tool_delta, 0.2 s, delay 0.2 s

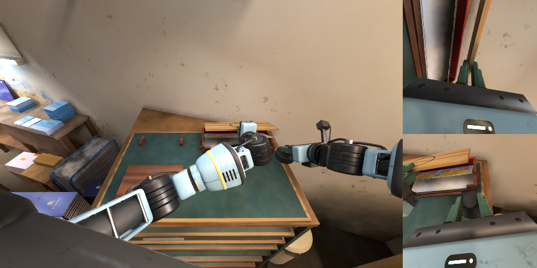R 330 429 405, -12 64 76, 99 0 15, 33. L 162 419 506, -2 38 92, -1 -92 38, 9. Base. Head 15 41. Camera 1422, 0 66 75, 100 0 0

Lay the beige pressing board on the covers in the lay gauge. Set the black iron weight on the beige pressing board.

R501500498500501500467 L501512516532500500492
